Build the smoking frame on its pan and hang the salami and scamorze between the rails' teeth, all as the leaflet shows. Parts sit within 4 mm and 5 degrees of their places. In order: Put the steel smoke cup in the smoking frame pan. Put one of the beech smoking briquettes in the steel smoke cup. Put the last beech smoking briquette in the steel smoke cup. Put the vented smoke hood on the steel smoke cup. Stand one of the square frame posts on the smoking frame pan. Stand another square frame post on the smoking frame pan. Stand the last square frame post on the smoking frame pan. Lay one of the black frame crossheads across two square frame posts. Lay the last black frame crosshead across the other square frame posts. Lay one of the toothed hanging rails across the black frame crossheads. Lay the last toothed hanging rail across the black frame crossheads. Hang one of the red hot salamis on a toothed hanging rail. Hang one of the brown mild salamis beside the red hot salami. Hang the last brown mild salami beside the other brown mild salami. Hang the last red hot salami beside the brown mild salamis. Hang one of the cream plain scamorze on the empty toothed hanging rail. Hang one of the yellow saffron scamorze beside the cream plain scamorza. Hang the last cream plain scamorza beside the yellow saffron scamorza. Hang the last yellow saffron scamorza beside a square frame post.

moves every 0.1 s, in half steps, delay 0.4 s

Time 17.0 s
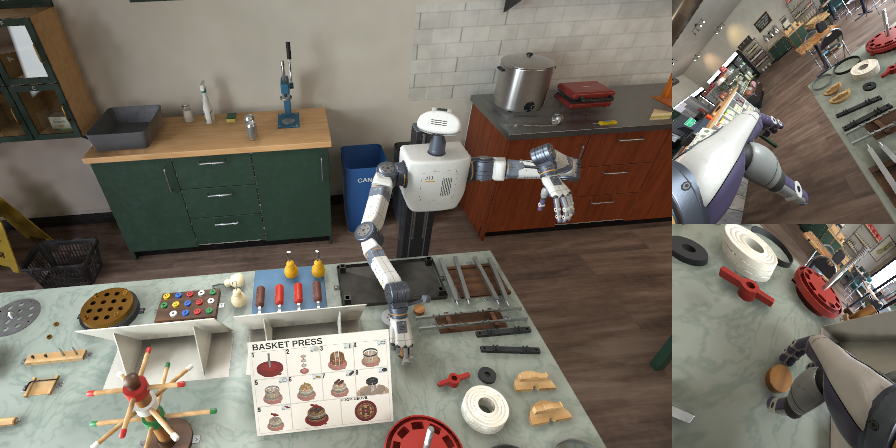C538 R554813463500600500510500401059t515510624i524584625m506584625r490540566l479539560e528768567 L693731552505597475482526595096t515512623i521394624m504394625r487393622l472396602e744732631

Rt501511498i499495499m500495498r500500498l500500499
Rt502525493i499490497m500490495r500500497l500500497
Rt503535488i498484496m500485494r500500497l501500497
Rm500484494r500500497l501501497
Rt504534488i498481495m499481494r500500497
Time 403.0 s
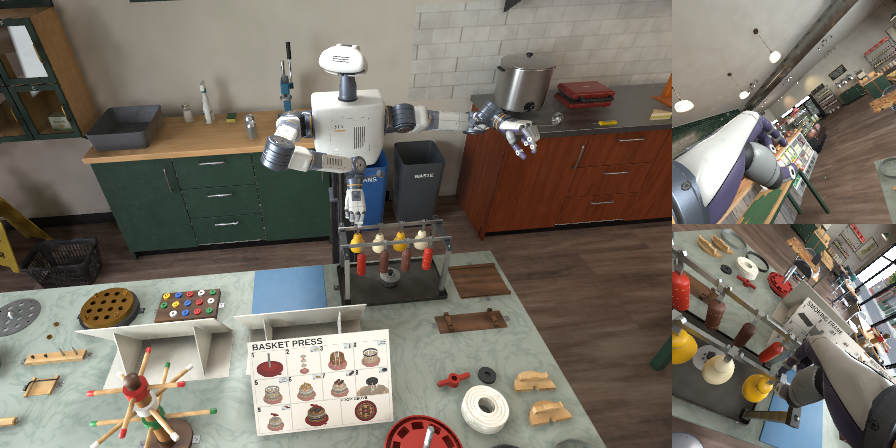C538 R517745559497600499506499400003t515534624i516558625m507545563r490543556l478542551e449663552 L654663546532564431472577558017t515476624i515431626m507457574r490460566l478461560e647692665

hold
hold
hold
R500502500t502511497i502490497
Rt501504499i501497499
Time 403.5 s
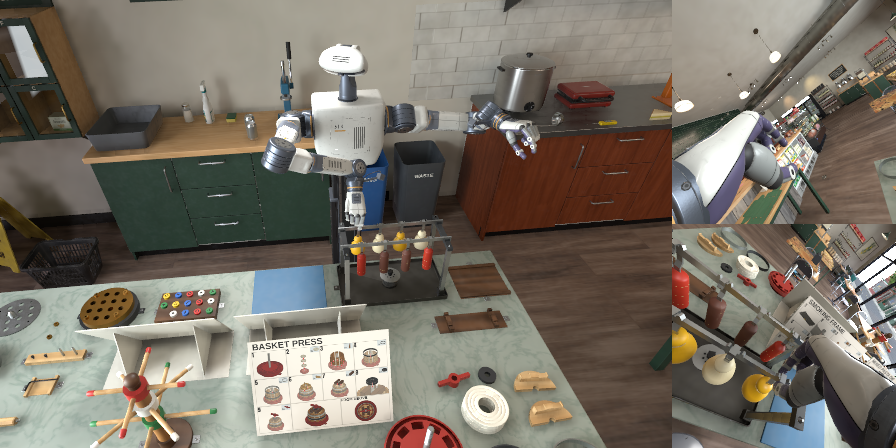C538 R518747559497600499506499400003t515534624i516558625m507545563r490543556l478542551e450664551 L654663546532564431472577558017t515476624i515431626m507457574r490460566l478461560e647692665

Rt500499500i500501500
Rt500497500i499503500
Rt500495500i499504500
Rt500482500i499518500m500498503r500498504l501498502
Rt500473500i499528500m500499503r500499503l501497503
Rt500474500i500527500m500499509r500498506l500499504
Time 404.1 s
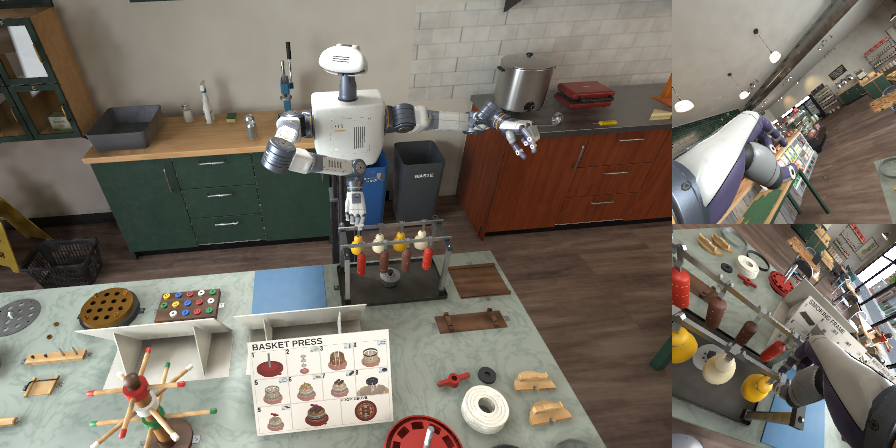C538 R518747559497600499506499400005t515533624i516560625m507545563r490543556l478542551e450664551 L654663546532564431472577558017t515476624i515431626m507457574r490460566l478461560e647692665

Rm500499507r500500504l500499504
Rm500500506r500500504
Rm500500503r500500502l500500502
Rr500500502l500500502
Rr500500502
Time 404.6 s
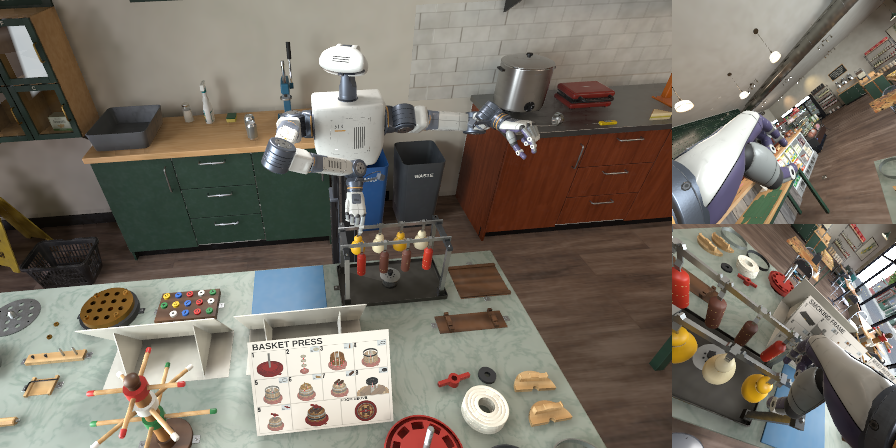C538 R518747559497600499506499400045t515506625i515588625m507544567r490541560l479539554e450665551 L654663546532564431472577558017t515476624i515431626m507457574r490460566l478461560e647692665

Rl501500502
R500498500r500499501
R500484500r500499501
R500468500
R500450500
R501438502
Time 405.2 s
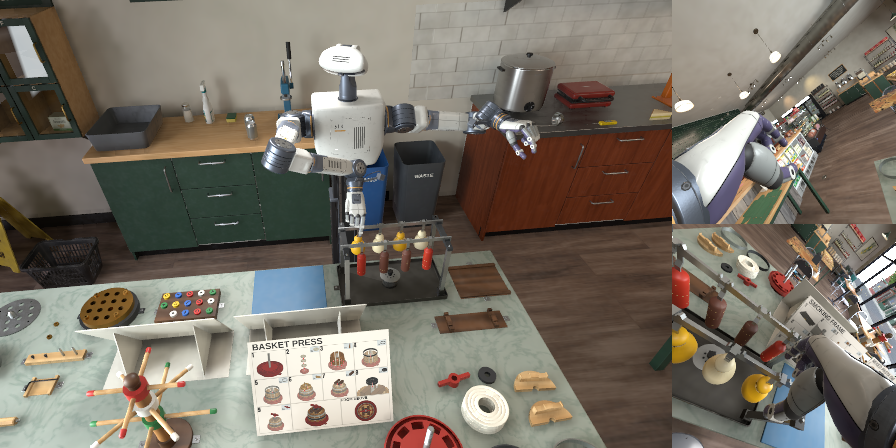C538 R518747559497600499506499400054t515499624i515594625m507543574r490541565l479539559e450665551 L654663546532564431472577558017t515476624i515431626m507457574r490460566l478461560e647692665

R501422502
R500414500
R500420500
R500436500
R500464500
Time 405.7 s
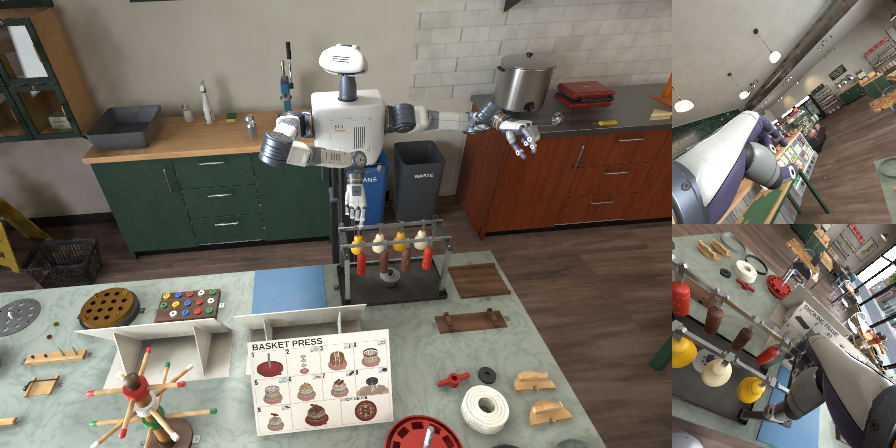C538 R518737559497600499506499400054t515499624i515594625m507543574r490540566l479539560e448659553 L654663546532564431472577558017t515476624i515431626m507457574r490460566l478461560e647692665

hold
R502498499
hold
hold
R498522501499494498500t500513500i500487500
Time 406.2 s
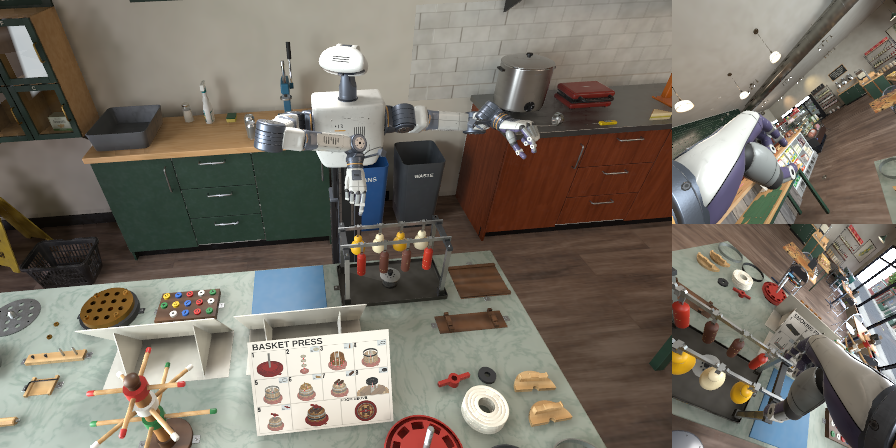C538 R518722559497600499506499400054t515499624i515594625m507543574r490540566l479539560e444649556 L654663547532564430472577558017t515476624i515431626m507457574r490460566l478461560e647692665

R496546502501488497500
R494566501503482497500t500512500i500488500
R495572498502480495500t500511500i500488500
R496566500501486497500t500510500i500488500
R498552501499492498500t500509500i500495500e501528493
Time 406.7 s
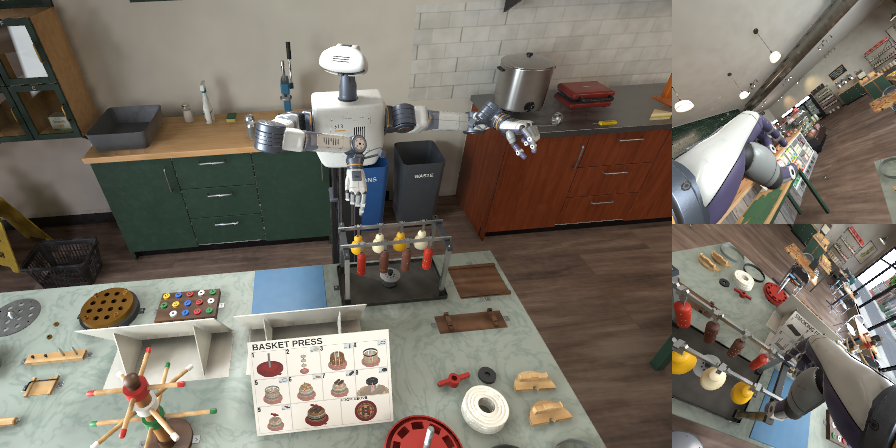C538 R518724559497600499509499400043t515507625i515586625m507543574r490540566l479539560e444649556 L654663547532564431472577558017t515476624i515431626m507457574r490460566l478461560e647692665

R501528502t500498500i500498500
Rt501506499i501490498m500500499r500500499l500500499
Rt500503500i500498500m500500501r499500500l499500500
Rt501508499i501494499m500501500r500500499l500500499
Rt500499500i500503500m500501501r500500501l500500501
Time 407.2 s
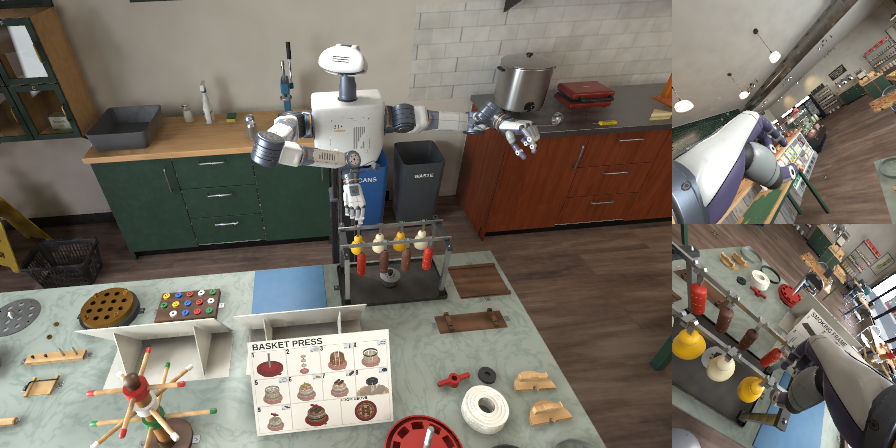C538 R517739559500600500520500402020t515522624i515572625m507543574r490540566l479539560e441659553 L653663546532564431472577558017t515476624i515431626m507457574r490460566l478461560e647692665

Rt499499500i499503500l501500500
Ri499504501
hold
hold
R500476500t500487500i500512500
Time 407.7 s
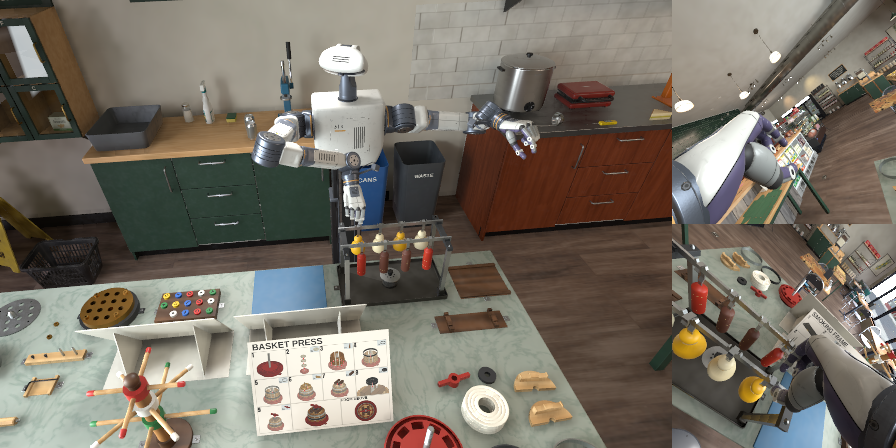C538 R517740559500600499520499402015t516525624i516567625m507544574r490540566l478539560e442659553 L653663546532564431472577558017t515476624i515431626m507457574r490460566l478461560e647692665

R500450500t500475500i500524500
R500426500
R500420500
R500418500
R500420500i500501500
R500430500
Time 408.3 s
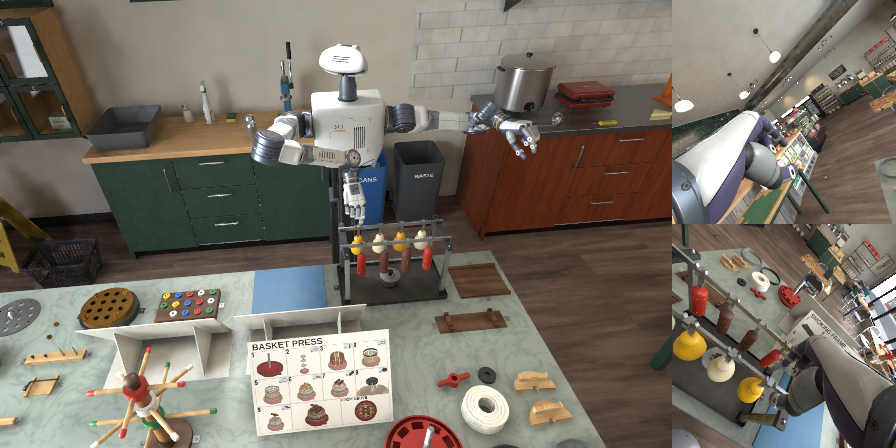C538 R517735559500600499520499402036t515512625i515583626m507544574r490540566l479539559e441657554 L654664546532564431472577558017t515476624i515431626m507457574r490460566l478461560e647692665

R500444500
R500468500
R500486500
hold
hold
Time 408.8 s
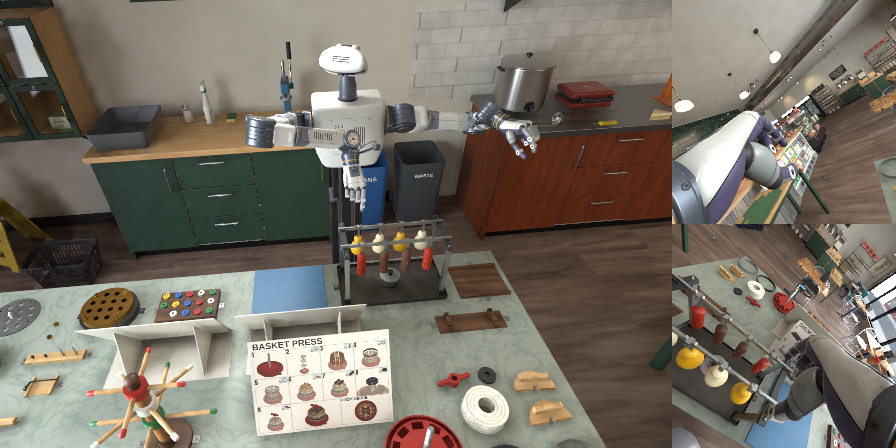C538 R517716559500600499520499402054t515499624i515594626m507544574r490540566l479539559e436645558 L654663546532564430472577558017t515476624i515431626m507457574r490460566l478461560e647692665

hold
hold
hold
hold
hold
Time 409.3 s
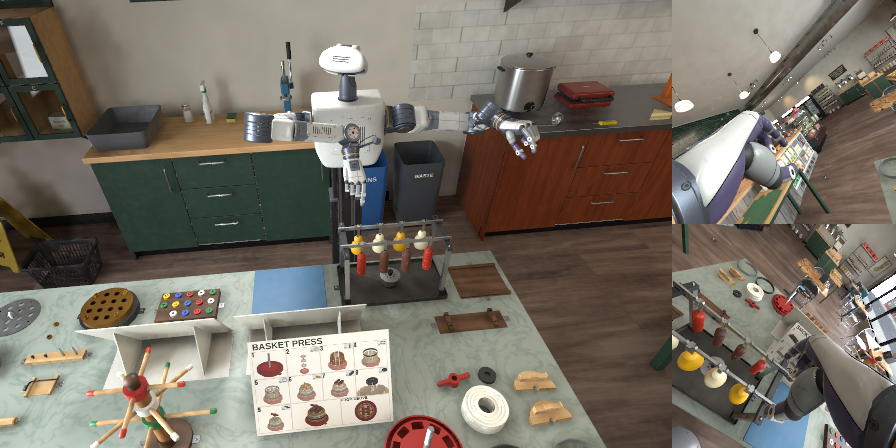C538 R517712559500600499520499402055t515499624i515594626m507544574r490540566l479539559e435643560 L654663546532564431472577558017t515476624i515431626m507457574r490460566l478461560e647692665

hold
hold
hold
hold
hold
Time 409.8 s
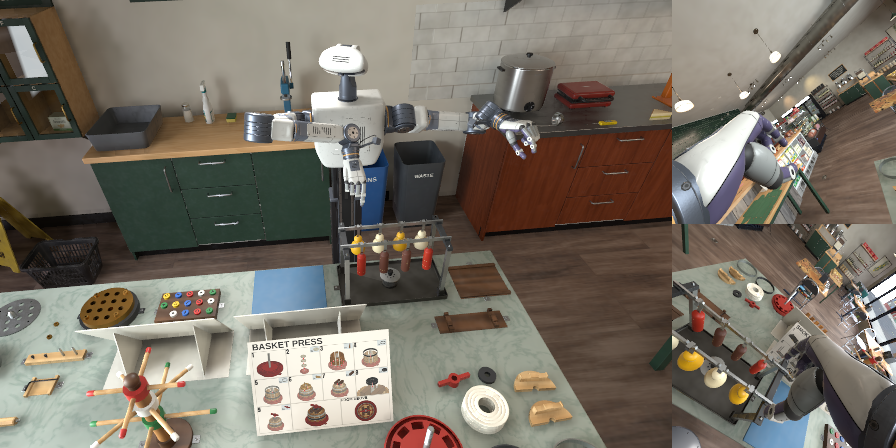C538 R517712559500600499520499402055t515499624i515594626m507544574r490540566l479539559e435643560 L654663546532564431472577558017t515476624i515431626m507457574r490460566l478461560e647692665

done
